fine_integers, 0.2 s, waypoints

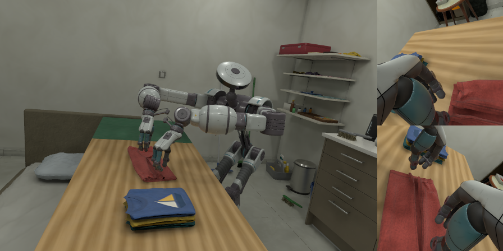R 845 -69 96, -2 -1 -100, 83 55 -2, 28, tips 21 34 154, 30 82 154, 6 82 154. L 920 142 79, -4 -2 -100, -98 -20 4, 28, tips 21 -34 153, 29 -82 155, 6 -82 154. Base. Camera 1723 971 551, -74 -64 -22, -67 74 11
84515,-6935,9614,-14804,-27583,234,2805,2144,3363,15353,2992,8177,15433,591,8238,15426,91991,14151,7942,24011,-19626,-336,2775,2145,-3387,15295,2948,-8173,15492,587,-8231,15415,0,0,0

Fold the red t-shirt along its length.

89520,-2684,9447,-10777,-29518,196,2824,2137,3298,15326,2989,8204,15439,594,8245,15372,88777,15601,7533,26225,-16526,306,2804,2157,-3347,15303,2950,-8243,15525,585,-8186,15386,34,0,0
